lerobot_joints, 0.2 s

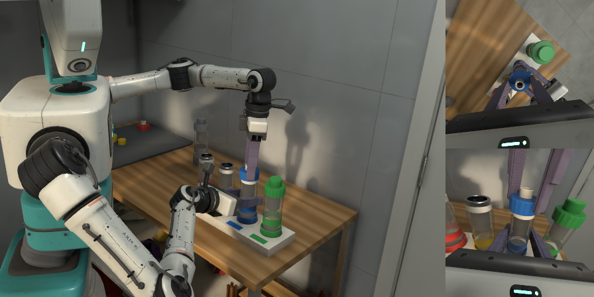R joints 40 26 -73 115 -13 -54 -118, 523 57 947, 81 50 -30, 52 -85 1, 51. L joints 99 13 -87 71 -82 100 48, 512 53 1035, -5 2 -100, -19 -98 -1, 56. Torso joints 381. Camera 187 -981 1547, 21 90 -38, 98 -22 4
{"right_j1.pos": 39.6, "right_j2.pos": 25.9, "right_j3.pos": -72.9, "right_j4.pos": 115.1, "right_j5.pos": -13.5, "right_j6.pos": -53.6, "right_j7.pos": -117.5, "right_grip.pos": 40, "left_j1.pos": 98.6, "left_j2.pos": 12.9, "left_j3.pos": -87.1, "left_j4.pos": 70.7, "left_j5.pos": -81.5, "left_j6.pos": 99.8, "left_j7.pos": 47.8, "left_grip.pos": 44, "t1.pos": 381.2}

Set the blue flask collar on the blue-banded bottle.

{"right_j1.pos": 39.6, "right_j2.pos": 25.9, "right_j3.pos": -72.9, "right_j4.pos": 115.0, "right_j5.pos": -13.3, "right_j6.pos": -53.7, "right_j7.pos": -117.6, "right_grip.pos": 30, "left_j1.pos": 98.5, "left_j2.pos": 12.6, "left_j3.pos": -86.9, "left_j4.pos": 70.4, "left_j5.pos": -81.9, "left_j6.pos": 100.0, "left_j7.pos": 42.4, "left_grip.pos": 34, "t1.pos": 381.2}
